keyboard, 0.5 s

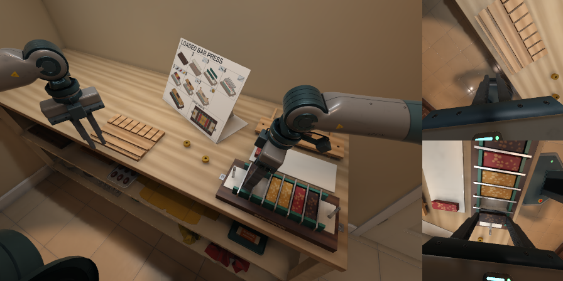R 127 473 325, -19 98 10, -46 0 -89, 80. L -359 436 419, 0 100 0, 80 0 60, 20. Base. Camera 561, 0 72 70, 100 0 0

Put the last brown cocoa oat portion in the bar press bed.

R> d1 f8 k2 l5 x4
